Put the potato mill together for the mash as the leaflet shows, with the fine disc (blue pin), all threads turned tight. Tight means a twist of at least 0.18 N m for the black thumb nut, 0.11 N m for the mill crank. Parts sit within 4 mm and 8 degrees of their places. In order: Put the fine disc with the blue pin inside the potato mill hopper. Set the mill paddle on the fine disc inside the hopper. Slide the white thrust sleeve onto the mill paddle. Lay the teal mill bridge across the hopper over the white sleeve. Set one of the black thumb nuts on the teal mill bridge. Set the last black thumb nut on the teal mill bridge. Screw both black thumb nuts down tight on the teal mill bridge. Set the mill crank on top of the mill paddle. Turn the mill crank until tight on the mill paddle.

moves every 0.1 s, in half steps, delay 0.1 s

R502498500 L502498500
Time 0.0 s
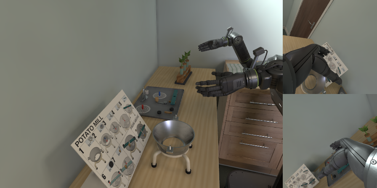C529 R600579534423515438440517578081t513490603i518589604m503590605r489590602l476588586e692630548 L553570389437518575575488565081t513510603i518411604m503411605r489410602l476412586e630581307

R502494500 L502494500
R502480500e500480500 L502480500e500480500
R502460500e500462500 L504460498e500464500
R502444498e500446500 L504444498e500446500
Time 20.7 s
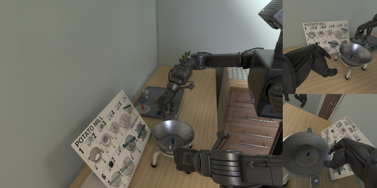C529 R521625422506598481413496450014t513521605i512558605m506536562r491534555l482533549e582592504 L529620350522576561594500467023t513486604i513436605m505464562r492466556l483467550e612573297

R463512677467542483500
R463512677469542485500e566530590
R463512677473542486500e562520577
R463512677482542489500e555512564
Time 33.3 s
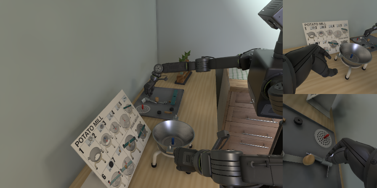C529 R505660527496600509422502438000t512535604i514543605m505537561r491534554l482533549e593604518 L529620350522576561594500467023t513486604i513436605m505464562r492466556l483467550e612573297

R506500499508496509500t500494500i499506500m500500501r500500501l500500501
R508502497515492514500t500484500i498516500m500500502
R511502496519488519500t500483500i498517500m500500502r500500502
R513502494524486522500l500500501
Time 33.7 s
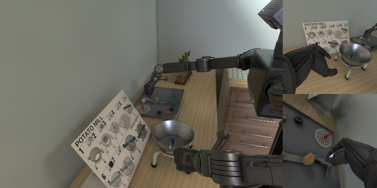C529 R505660527492599513423502436006t513526604i513553605m505537561r491534554l482533549e597606523 L529620350522576561594500467023t513486604i513436605m505464562r492466556l483467550e612573297

R513504494524484524500t500494500
R513504494525484526500
R511504494525484526500
R511506494525484526500
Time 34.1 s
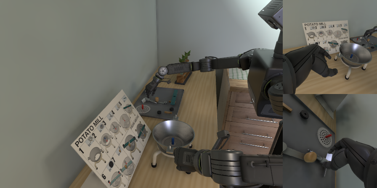C529 R506661527478594525428502430019t513517604i512561605m505537562r491533555l482533550e605608529 L529620350522576561594500467023t513486604i513436605m505464562r492466556l483467550e612573297

R511506494527484526500
R510512496524484524500
R506516499522486523500
R502518502517488519500
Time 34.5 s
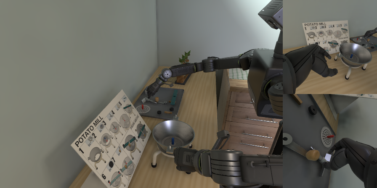C529 R507662527463586535434503425020t512517604i512562605m505537562r491533555l482533550e610611532 L529620350522576561594500467023t513486604i513436605m505464562r492466556l483467550e612573297

R501518504515492514500
R500512502
R500508502505498505500
hold
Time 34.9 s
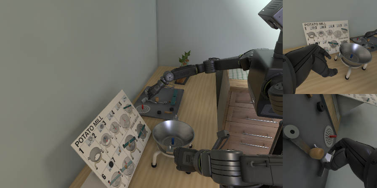C529 R507664527456580540437504422020t512517604i512562605m505537562r491533555l482533550e612612532 L529620350522576561594500467023t513486604i513436605m505464562r492466556l483467550e612573297

hold
R502498500
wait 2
R499508504
R491522510
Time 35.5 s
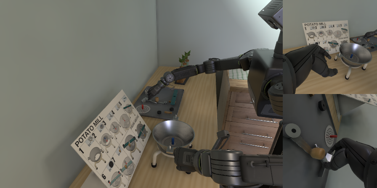C529 R506664527455580540437503422020t512517604i512562605m505537562r491533555l482533550e612613532 L529620350522576561594500467023t513486604i513436605m505464562r492466556l483467550e612573297

R488530512
R486530515
R491522510
hold
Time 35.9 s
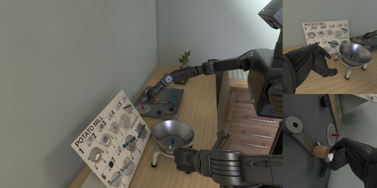C529 R504669529455580540437503422020t512517604i512562605m505537562r491533555l482533550e609615529 L529620350522576561594500467023t513486604i513436605m505464562r492466556l483467550e612573297

hold
R502500502t500502500i500499500
R502500502t500505500i500495500
Rt500505500
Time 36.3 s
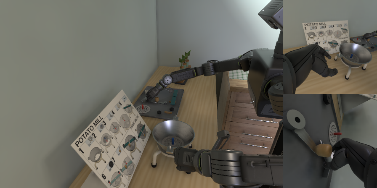C529 R504670529455580540437503422017t513519604i512560605m505537562r491533555l482533550e608615528 L529620350522576561594500467023t513486604i513436605m505464562r492466556l483467550e612573297

Rt500505500i500495500
Rt500504500i500495500
Rt500504500i500495500
Rt500499500i500499500
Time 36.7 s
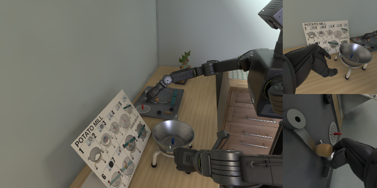C529 R504670529455580540437503422010t513523605i512555606m505537562r491533555l482533550e608615528 L529620350522576561594500467023t513486604i513436605m505464562r492466556l483467550e612573297

Rt501508498i502492498m500500499r500500499l501500499
Rt502516495i503484494m500500497r500500498l501500498
Rt502520493i503480492r500500497
Rm500500497l500500498
